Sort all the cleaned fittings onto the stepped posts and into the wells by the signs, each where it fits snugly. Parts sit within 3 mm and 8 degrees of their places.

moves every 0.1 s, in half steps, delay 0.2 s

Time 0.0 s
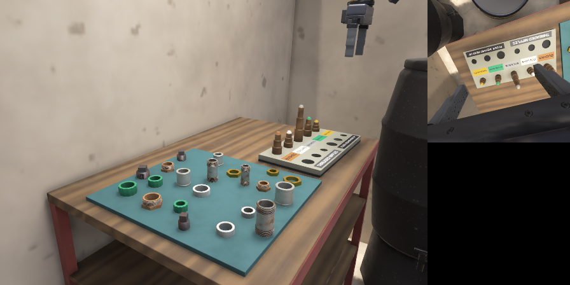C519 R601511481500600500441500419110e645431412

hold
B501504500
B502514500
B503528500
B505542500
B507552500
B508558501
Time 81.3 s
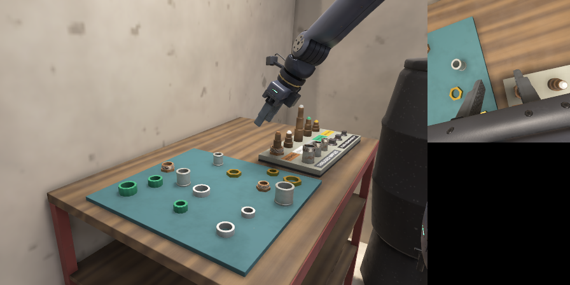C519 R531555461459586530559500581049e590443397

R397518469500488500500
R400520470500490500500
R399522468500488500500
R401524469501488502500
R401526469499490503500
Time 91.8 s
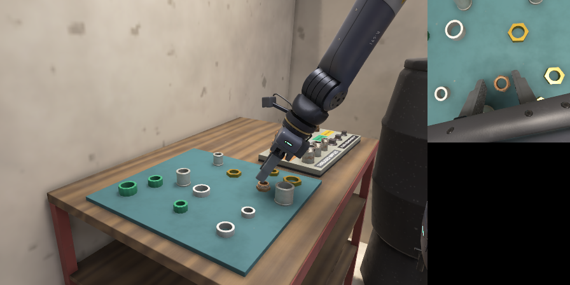C519 R527574414453587516531500595043e579444388

R502528499499494503500
R502532499500496500500
R502528499
R500516500
hold
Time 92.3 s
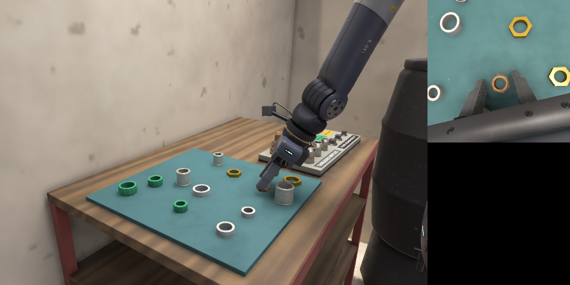C519 R527580414452587514528500596043e575448391

R502498499
hold
R502500499500500500460
R502500499500500500460
R500498500500500500461
hold
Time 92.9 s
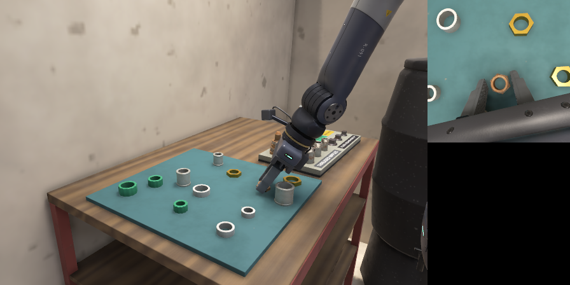C519 R527581414452587514528500596035e574449392

hold
hold
R503496501
R504482505
R506466513500504500500
R513454534500508500500
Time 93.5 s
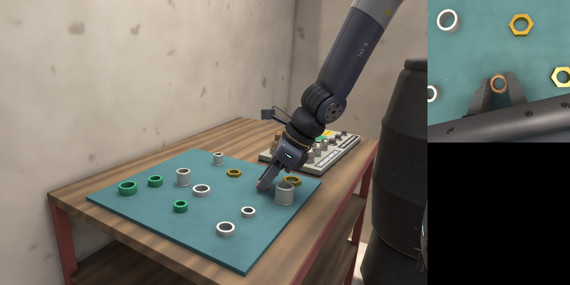C519 R527581415452587514528500596027e574449392

R520450554500512500500
R526452572500516500500
R531456582500520500500
R534460590500520500500
R532464591500520500500
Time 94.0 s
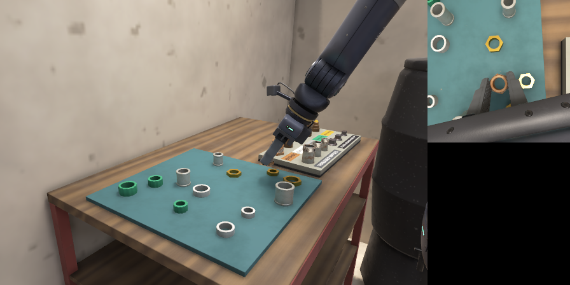C519 R532569428453587518538501593027e585443391

R532466591502522499500
R534468590502522499500
R533472588500520500500
R531478580500518500500
R523492562500516500500
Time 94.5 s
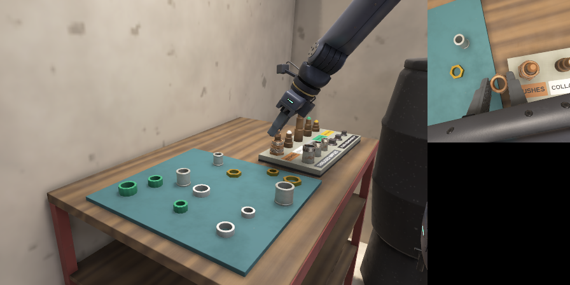C519 R541559453458587527555500583027e594441395

R514506537500510500500
R508508518
R504504505
R501500497502500499500
hold
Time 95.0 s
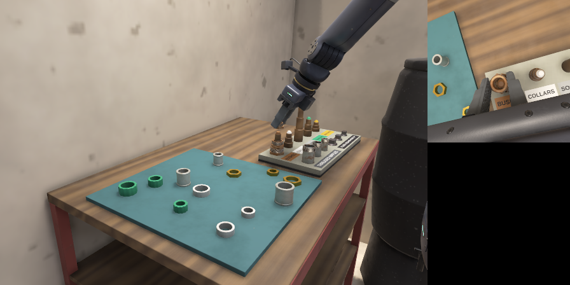C519 R545559465461587531563501578027e595443400

hold
R500500500
R499504498
R501514497
R502524499
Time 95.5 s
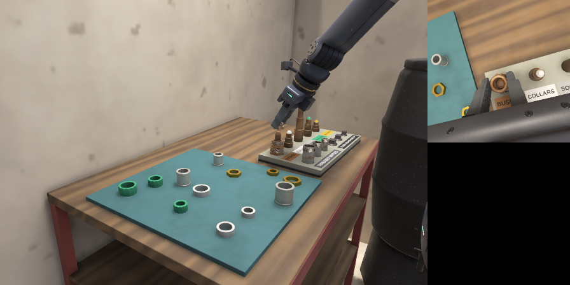C519 R545559465461587532563500578027e595443400

R503526501
R502522499
R502520499
R501522497
R501512497
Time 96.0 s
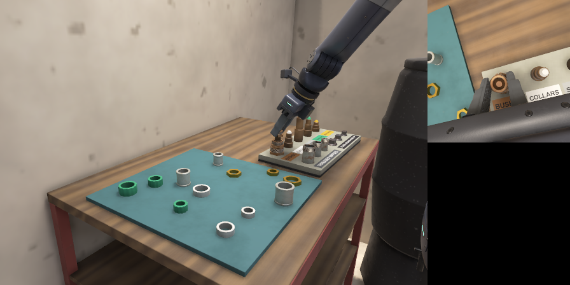C519 R545565465461587532563500578027e593446403

R502502499
hold
hold
R500500500500500500526
hold
hold
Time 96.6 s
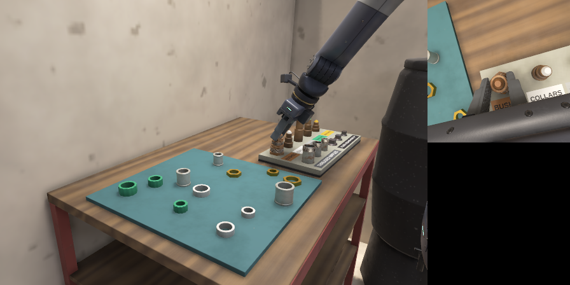C519 R546568465461587531563500578027e592447405

hold
hold
hold
R501496497
R499478496
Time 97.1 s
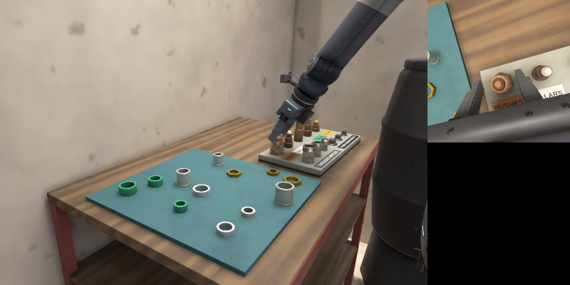C519 R545568465461587531563500578053e592447405

R493460492500498500500
R474452473500490500500
R455454452500480500500
R438468434500472500500
R431488426498470501500
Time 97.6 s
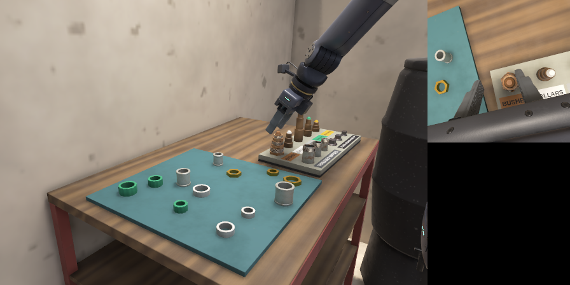C519 R541559461460587529559500581053e594444400

R426504423498470501500
R426512421501470502500
R426516421501468502500
R428518423500468500500
R428520423498468501500
